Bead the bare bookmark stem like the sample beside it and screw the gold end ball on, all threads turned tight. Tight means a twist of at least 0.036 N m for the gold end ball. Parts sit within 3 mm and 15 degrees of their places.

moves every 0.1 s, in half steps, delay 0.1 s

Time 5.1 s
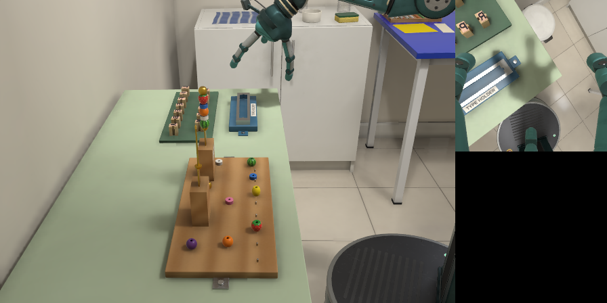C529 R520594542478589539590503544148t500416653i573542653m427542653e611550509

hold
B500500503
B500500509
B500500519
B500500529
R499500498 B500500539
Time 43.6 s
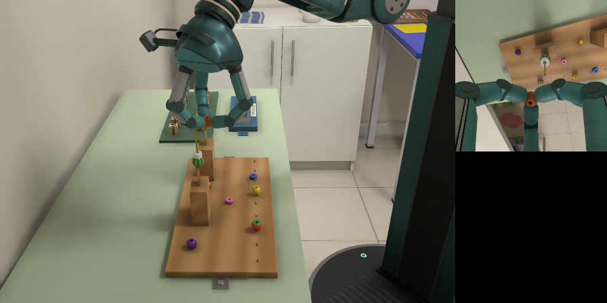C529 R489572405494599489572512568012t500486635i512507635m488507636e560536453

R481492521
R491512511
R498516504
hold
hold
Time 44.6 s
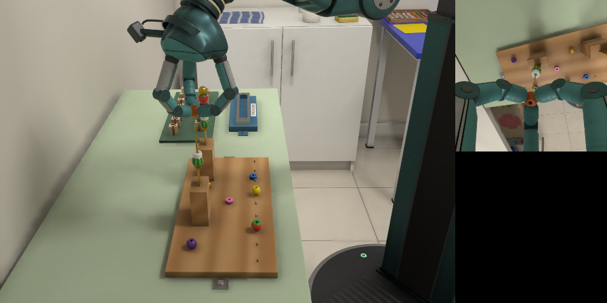C529 R485574409494599489572512568012t500486635i512507635m488507636e559536454

R500516500
R500510500
R500508500
R500508500i496497498m505496497
R500512500
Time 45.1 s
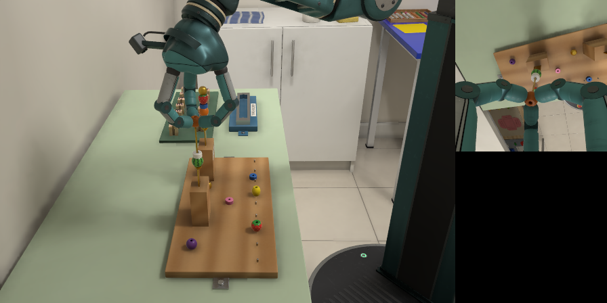C529 R485578409494599489572512568012t500486635i512507635m488507636e560537454

R500516500
R500524500i496496497m504496497
R500530500i496496497m504496497
R500534500i496496497m504496497
R500532500i496496497m504496497
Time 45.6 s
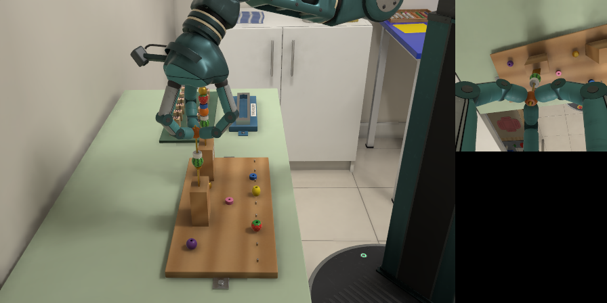C529 R485584408494599489572512568012t500486635i512507636m488507636e561537455

R500526500i496496497m504496497
R500520500i496496497m504496497
Ri496496497m504496497
Ri496496497m504496497
Ri496496497m504496497
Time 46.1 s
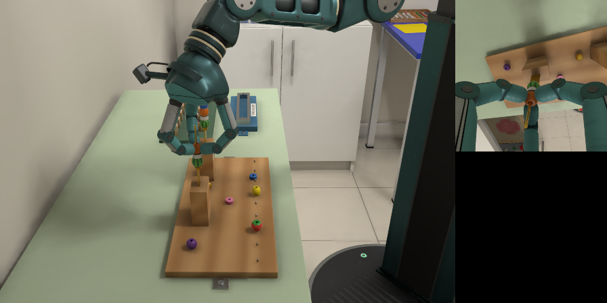C529 R485589408494599489572512568012t500486635i512507636m488507636e561537455

Ri496496497m504496496
R500500500t500502499i497497497m503497497
Rt500501500i499499499m501499499
Rt500499500i501500500m500500501
Rt500498500i501501500m499501500
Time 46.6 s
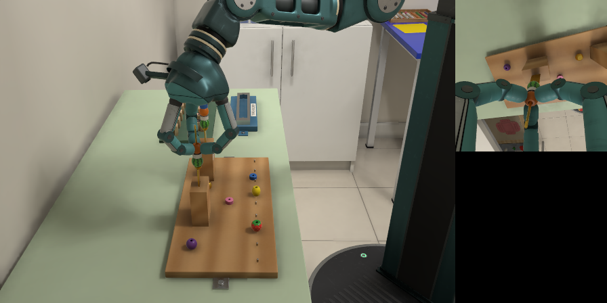C529 R485589408494599489572512568013t500485636i513507636m487507636e561538455

Rt500498500i502501500m498501500
Rt500497500i502501500
Rt500497500i503502500m497502500
Rt500497500i503502500m497502500
hold
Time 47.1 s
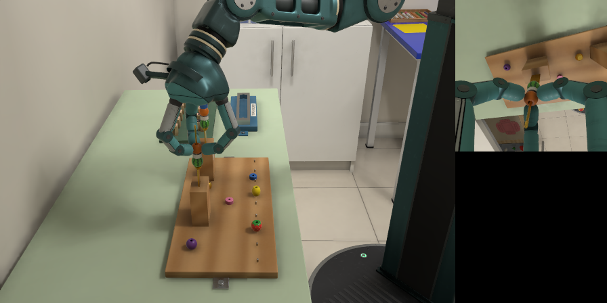C529 R485589408494599489572512568020t500481636i516509636m484509636e561538455

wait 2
Rt500499501
R500498500
R500484500
R500464500
R500444500
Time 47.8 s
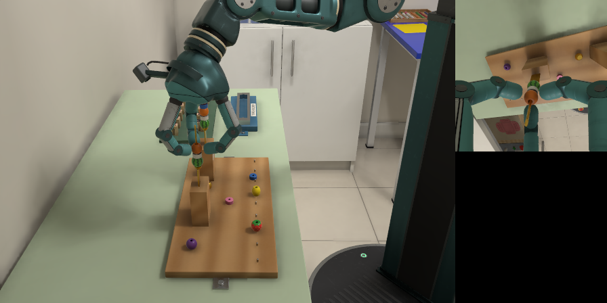C529 R485587408494599489572512568024t500479637i517510636m483510636e561537455

R502432503
R512434516502494499500
R523452533504488499500
R538492549506480498500
R546530561508476497500
